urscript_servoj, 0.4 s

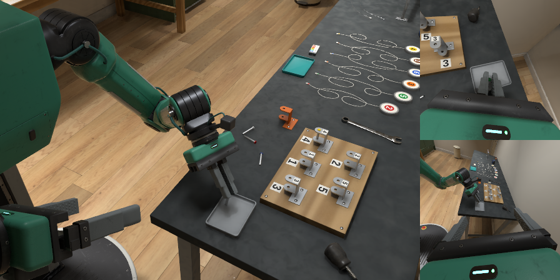R joints 58 26 -25 113 95 -82 137, 532 -45 342, 7 90 -43, 90 13 42, 110. L joints 3 34 0 138 -145 89 15, 499 292 61, 66 -17 -73, -24 -97 0, 8. Torso joints 575. Camera 834 -210 732, -46 60 -65, 79 61 0
servoj([1.0159, 0.4568, -0.4321, 1.9695, 1.6628, -1.4314, 2.3978]) # right
rq_move(0) # right
servoj([0.0554, 0.5990, -0.0086, 2.4058, -2.5388, 1.5511, 0.2593]) # left
rq_move(236) # left
set_torso([0.575])

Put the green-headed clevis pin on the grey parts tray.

servoj([0.0958, 0.5755, -0.0650, 2.3356, -2.5780, 1.5158, 0.2458]) # left
